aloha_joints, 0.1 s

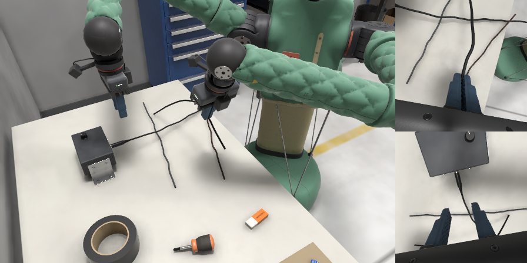R joints -25 126 26 103 120 -79 71, 712 -488 165, 0 0 -100, -71 -71 0, 35. L joints 95 8 -76 90 111 -90 -47, 664 -252 159, -25 -27 -93, -75 66 1, 3. Torso joints 482. Camera 1286 -85 640, -73 -23 -65, -28 96 -2
[1.657, 0.141, -1.320, 1.565, 1.934, -1.575, -0.813, 0.03, -0.443, 2.199, 0.448, 1.796, 2.100, -1.376, 1.237, 0.32, 0.482]

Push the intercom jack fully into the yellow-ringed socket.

[1.656, 0.145, -1.317, 1.567, 1.930, -1.570, -0.814, 0.00, -0.443, 2.200, 0.448, 1.796, 2.100, -1.376, 1.237, 0.32, 0.482]
